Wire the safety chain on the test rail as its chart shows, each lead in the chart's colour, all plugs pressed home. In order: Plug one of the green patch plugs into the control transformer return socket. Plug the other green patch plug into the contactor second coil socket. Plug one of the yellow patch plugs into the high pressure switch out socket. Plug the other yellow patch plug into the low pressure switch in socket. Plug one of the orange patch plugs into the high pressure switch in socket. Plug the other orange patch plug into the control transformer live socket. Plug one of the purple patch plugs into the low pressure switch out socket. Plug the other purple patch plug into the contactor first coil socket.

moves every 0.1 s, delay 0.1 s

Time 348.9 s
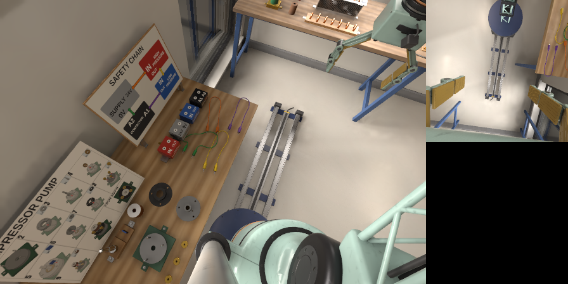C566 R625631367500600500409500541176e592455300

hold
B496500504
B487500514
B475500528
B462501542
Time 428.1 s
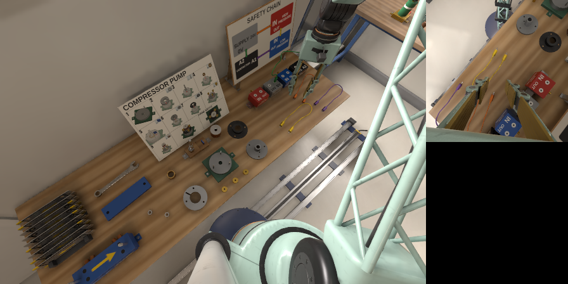C566 R597676387498597475406506535051e584494347

R489513474483510510500
R489513476483509511500
R490514478484509511500
R493514480485509511500
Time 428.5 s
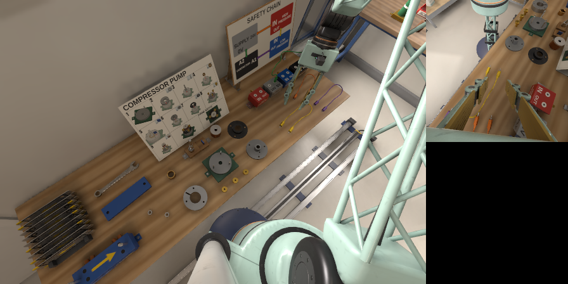C566 R591681374478586453412503547054e593510355

R494514483485509512500
R495515485485509513500
R496517488486509511500
R497517491489507509500
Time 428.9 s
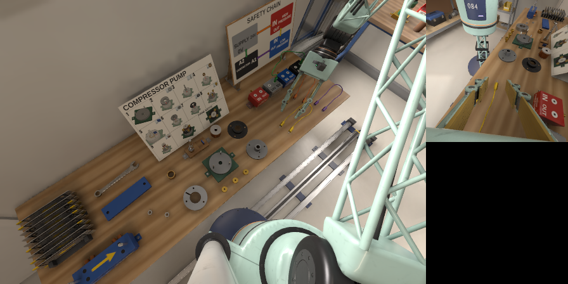C566 R589686368461572442417501556054e601523360

R498516494493504506500
R499513497
R499508499
R500504500
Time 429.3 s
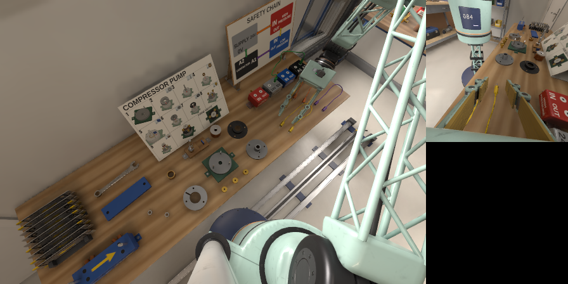C566 R588693366451561438421500561054e608538364

R501502500
hold
hold
hold
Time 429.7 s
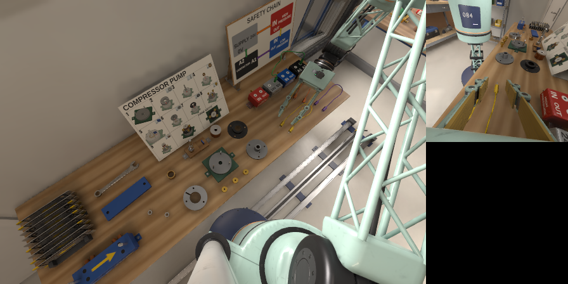C566 R588693366452562438421500561054e608539364

R500509500500502500473
R500516500500503500500
R500517500
R500512501
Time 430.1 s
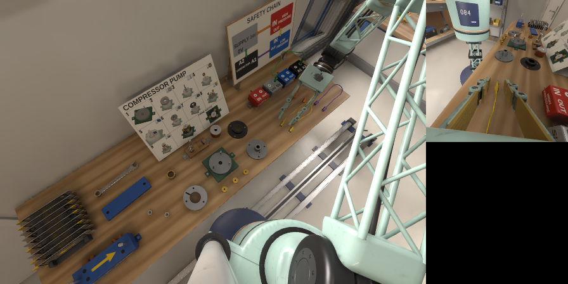C566 R588698365450561439423500563029e609543365

R500507500
R500505500
hold
hold
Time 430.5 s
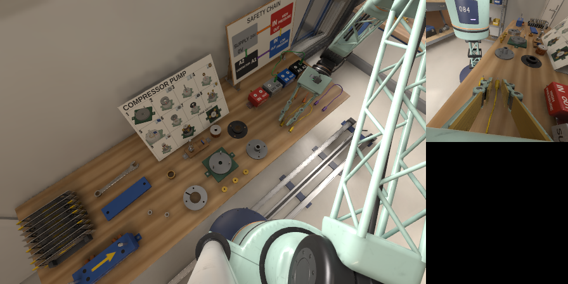C566 R588700366450561439423500563027e610545366

R500501500500500500490
R500501500500500500490
R500501500500500500490
R500501500501500500483
hold
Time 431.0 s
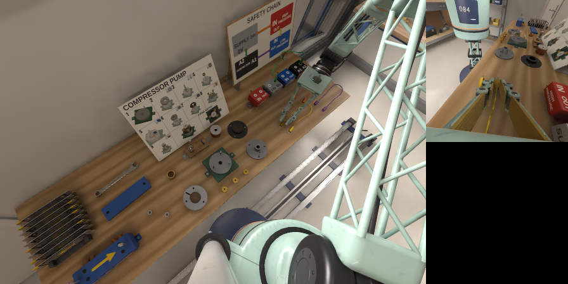C566 R588701366450561439423500563014e610544365

hold
hold
hold
R498490501501500499500
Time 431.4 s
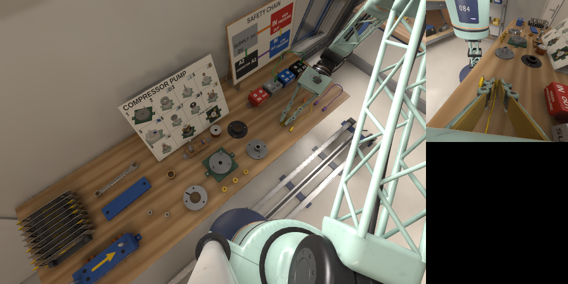C566 R588701366450562439423500563012e610544365

R497479502504499497500
R495474504509495494500
R493476506512493491500
R491480507513491490500
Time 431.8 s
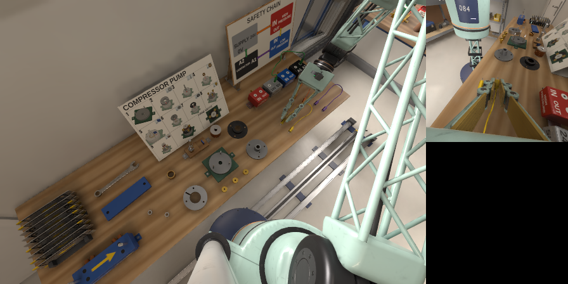C566 R587693367455569444420498561012e603527361

R490481507514490490500
R489482509515490491500
R489483510515491492500
R489484510514491492500
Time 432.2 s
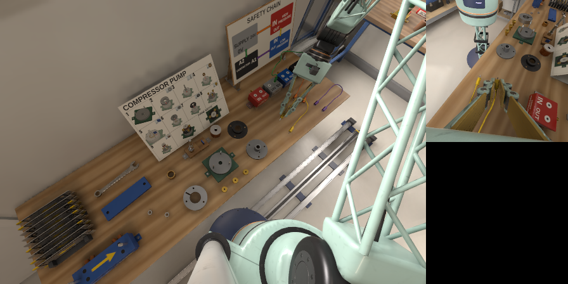C566 R582685370473585455413498549012e589506355

R489485510514490493500
R488486511514489493500
R488487511515489494500
R488488512515489494500
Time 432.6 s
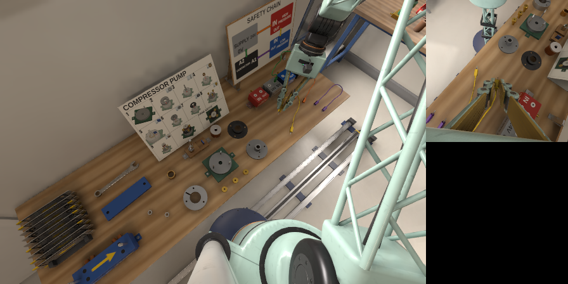C566 R578679375488595471406499535012e576492347

R488488512515490495500
R487489512515489495500
R488491512515489496500
R489492513515489496500
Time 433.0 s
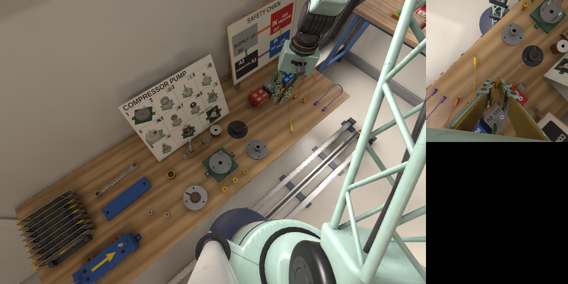C566 R572675380498600491402500519012e567481340

R490493513515489497500
R489494513514488498500
R490496513515488498500
R491498514515488499500
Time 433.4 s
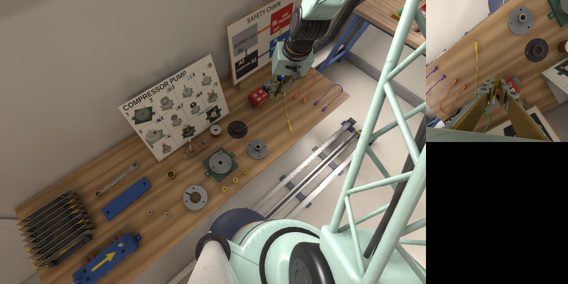C566 R568672385502599512400502502012e562476335

R491498513515489500500
R491501512515489501500
R492503511516488502500
R494504511516489504500
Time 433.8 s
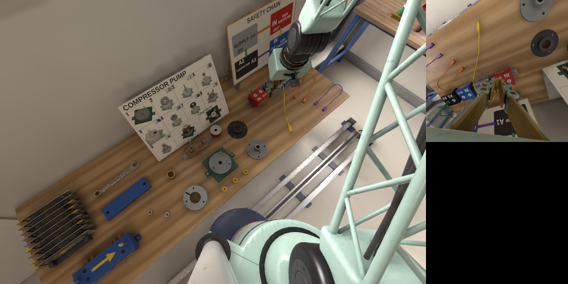C566 R564671391499594533401504486012e563477336

R496505510516490505500
R498508509516491506500
R499510509515491507500
R499511508511494507500
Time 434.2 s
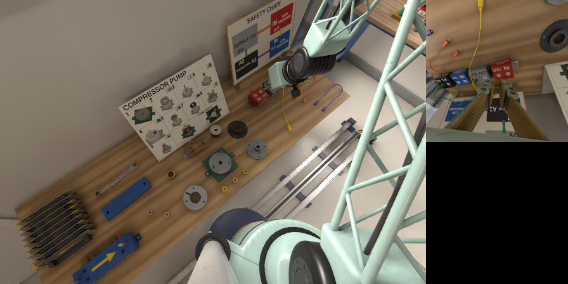C566 R562674395488584553404503473012e573486343

R499512508506496505500
R499512505503498503500
R501510502
R501505500
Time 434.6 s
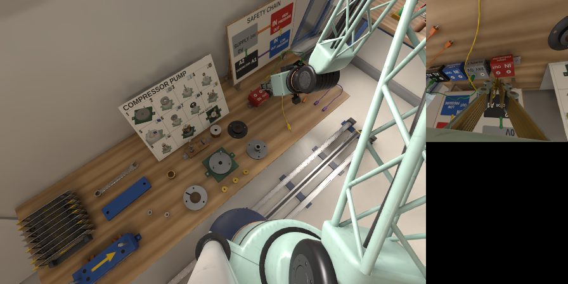C566 R561678398480579558405500468012e578493347

R500503500
hold
hold
hold
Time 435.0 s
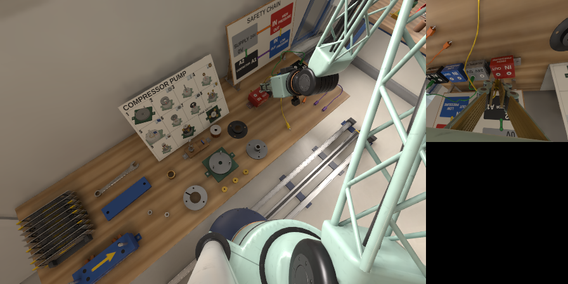C566 R562679398480578559405500468012e579495349

hold
hold
R501503500
R501506500
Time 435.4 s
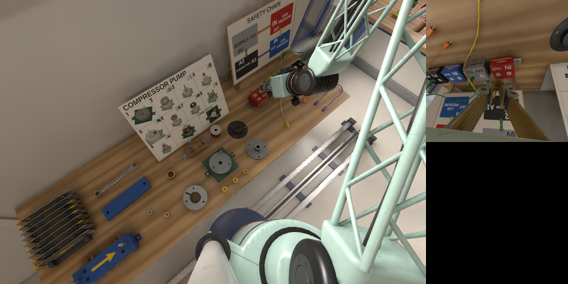C566 R562679398480579559405500468012e579495349

R500507500
R500506500
R500505500
R500505500
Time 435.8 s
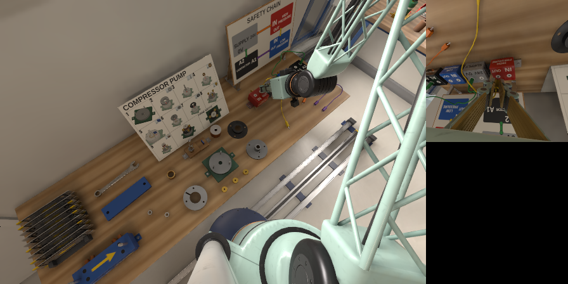C566 R562682398480579559405500468012e579498351

R500504500
R500505500
hold
hold
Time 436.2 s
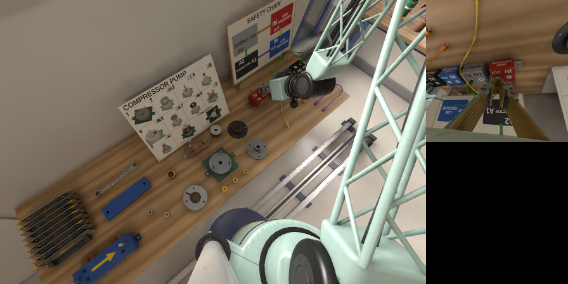C566 R562683398480578559405500468012e580499352

hold
R500504500
R500508500
R500511501
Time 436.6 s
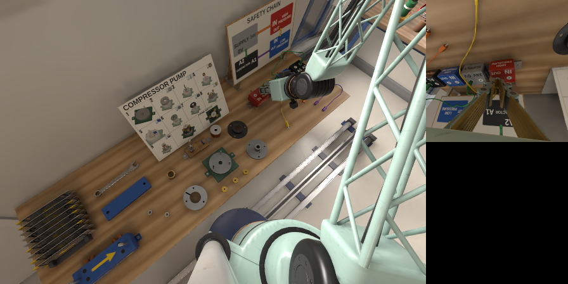C566 R562684398480578559405500468012e580500353

R500514501
R500515502
R500515501
R500515502
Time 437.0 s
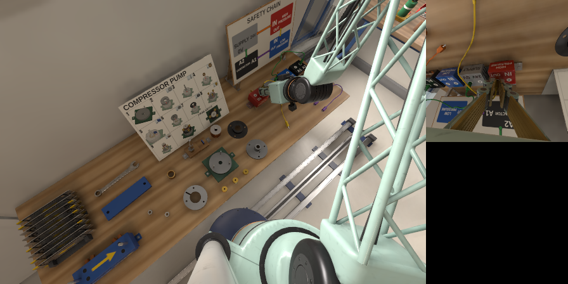C566 R561687398479576561405500468012e581504356

hold
hold
hold
R500506501
